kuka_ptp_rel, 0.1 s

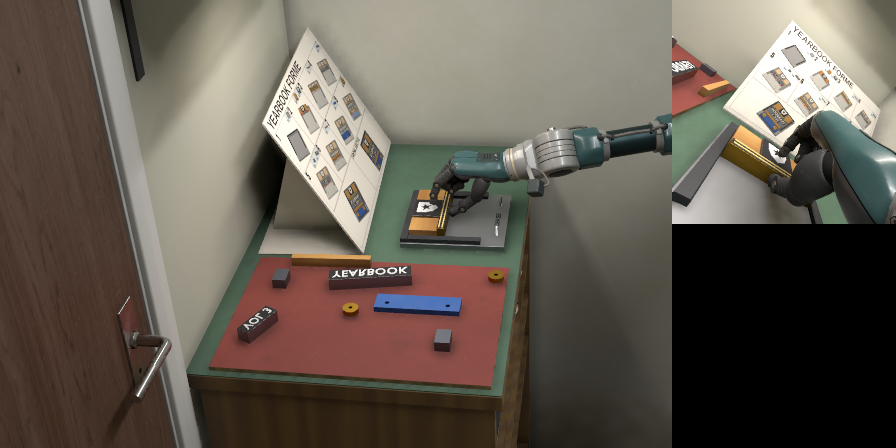R joints -31 45 15 115 0 -22 48, 470 -399 43, 57 -9 -82, 81 -11 57, 13, tips 15 27 124, 15 66 125, 6 44 74, -10 40 66, -21 39 60. Torso joints 738. Base. Camera 475 1349 1096, 9 -85 -52, -99 -6 -9

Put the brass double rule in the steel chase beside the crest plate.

PTP_REL {A1 -1.64, A2 3.28, A3 1.18, A4 1.81, A5 2.33, A6 -2.71, A7 1.28}
GRIP(33.3)
SET_thumb({thumb_x -0.2, thumb_y -6.2, thumb_z 0.2})
SET_index({index_x 0.1, index_y 5.6, index_z 0.0})
SET_torso({t1 -1.2})
